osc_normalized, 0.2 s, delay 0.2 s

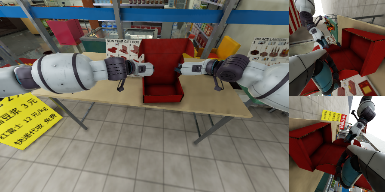R 762 -239 1019, 91 -1 -42, 1 100 0, 0, tips 25 54 132, 27 73 135, 9 56 79. L 759 -2 1015, 90 0 -43, 0 100 0, 0, tips 25 -46 133, 28 -65 135, 9 -56 78. Base. Head 0 48. Camera 228 0 1345, 67 0 -74, 0 -100 0

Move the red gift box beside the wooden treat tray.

[0.000, 0.000, 0.000, 0.000, 0.000, 0.000, 1.00, 0.000, 0.000, 0.000, 0.000, 0.000, 0.000, 0.000, 0.000, 0.000, 0.000, 0.000, 0.000, 0.000, 0.000, 0.000, 0.99, 0.000, 0.000, 0.000, 0.000, 0.000, 0.000, 0.000, 0.000, 0.000, 0.021, 0.222, -0.019, 0.000, 0.000]
